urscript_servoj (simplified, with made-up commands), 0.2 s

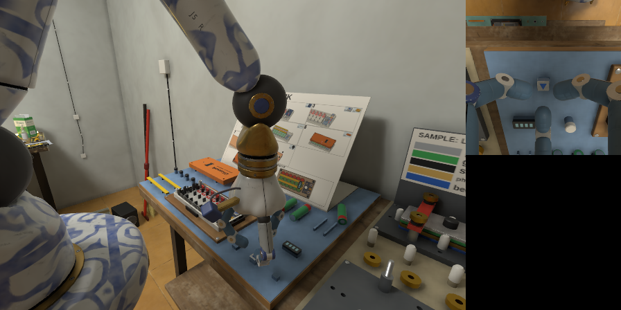R joints -10 20 -30 129 17 34 -103, 391 -96 897, 0 0 -100, 34 94 0, 24, tips 0 -21 133, 17 10 132, -18 10 132. Torso joints 529. Base. Camera 197 -349 1184, 48 81 -33, 86 -51 -1
servoj([-0.1810, 0.3461, -0.5178, 2.2572, 0.3000, 0.5975, -1.7892])
rq_move(211)
set_thumb([0.000, -0.021, 0.133])
set_index([0.017, 0.010, 0.132])
set_middle([-0.018, 0.010, 0.132])
set_torso([0.529])
set_base([0.000, 0.000, 0.0000])

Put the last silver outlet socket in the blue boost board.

servoj([-0.1620, 0.3719, -0.4973, 2.2628, 0.3241, 0.5680, -1.8112])
set_middle([-0.017, 0.010, 0.132])
set_base([0.000, 0.000, 0.0003])
